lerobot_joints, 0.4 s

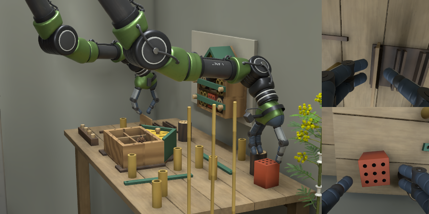R joints 8 27 55 -39 -79 -91, 616 -363 94, 0 2 -100, 1 100 2, 69, tips 0 -43 145, 12 43 147, -12 42 146. L joints 15 23 61 18 -53 148, 634 344 85, -9 2 -100, 98 -18 -9, 23, tips 0 21 146, 12 -20 147, -12 -20 146. Torso joints 828. Base. Camera -424 -1413 555, 53 82 -22, 84 -55 -1
{"right_j1.pos": 8.1, "right_j2.pos": 27.3, "right_j3.pos": 54.9, "right_j4.pos": -39.4, "right_j5.pos": -79.3, "right_j6.pos": -90.9, "right_grip.pos": 54, "right_thumb_x.pos": 0.0, "right_thumb_y.pos": -43.2, "right_thumb_z.pos": 145.5, "right_index_x.pos": 11.5, "right_index_y.pos": 42.7, "right_index_z.pos": 146.7, "right_middle_x.pos": -11.5, "right_middle_y.pos": 42.4, "right_middle_z.pos": 146.3, "left_j1.pos": 14.8, "left_j2.pos": 23.0, "left_j3.pos": 60.9, "left_j4.pos": 18.1, "left_j5.pos": -52.8, "left_j6.pos": 147.6, "left_grip.pos": 19, "left_thumb_x.pos": 0.0, "left_thumb_y.pos": 20.8, "left_thumb_z.pos": 145.6, "left_index_x.pos": 11.5, "left_index_y.pos": -19.8, "left_index_z.pos": 146.5, "left_middle_x.pos": -11.5, "left_middle_y.pos": -19.8, "left_middle_z.pos": 146.5, "t1.pos": 828.2, "forward.pos": 0.0, "left.pos": 0.0, "turn_left.pos": 0.0}

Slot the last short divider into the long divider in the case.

{"right_j1.pos": 8.1, "right_j2.pos": 27.4, "right_j3.pos": 54.7, "right_j4.pos": -39.4, "right_j5.pos": -79.3, "right_j6.pos": -90.9, "right_grip.pos": 55, "right_thumb_x.pos": 0.0, "right_thumb_y.pos": -43.1, "right_thumb_z.pos": 145.3, "right_index_x.pos": 11.5, "right_index_y.pos": 42.6, "right_index_z.pos": 146.8, "right_middle_x.pos": -11.5, "right_middle_y.pos": 42.1, "right_middle_z.pos": 146.2, "left_j1.pos": 14.7, "left_j2.pos": 23.5, "left_j3.pos": 57.6, "left_j4.pos": 18.8, "left_j5.pos": -50.0, "left_j6.pos": 146.6, "left_grip.pos": 12, "left_thumb_x.pos": 0.0, "left_thumb_y.pos": 15.9, "left_thumb_z.pos": 145.6, "left_index_x.pos": 11.5, "left_index_y.pos": -14.8, "left_index_z.pos": 146.5, "left_middle_x.pos": -11.5, "left_middle_y.pos": -14.8, "left_middle_z.pos": 146.5, "t1.pos": 828.2, "forward.pos": 0.0, "left.pos": -0.2, "turn_left.pos": 0.0}
